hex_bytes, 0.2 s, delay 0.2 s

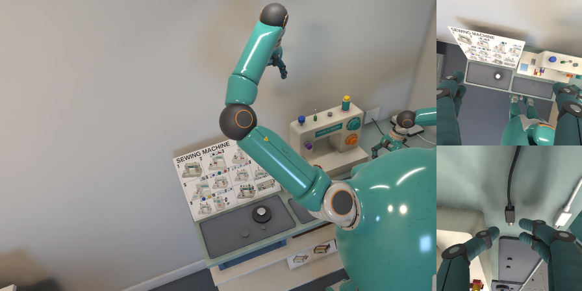R 539 1077 975, -32 95 -6, 42 8 -90, 28, tips 0 -23 146, 12 22 146, -12 22 146. L 62 536 892, -14 96 24, 90 2 44, 126, tips 0 75 145, 12 -74 147, -12 -74 147. Base. Camera 1136, -11 65 75, 99 17 0

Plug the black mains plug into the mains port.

83980C89C7F680D7F2CA78008247FD8007E27FF8007E07FF800800800800800800000800800800800800800800800800800800800
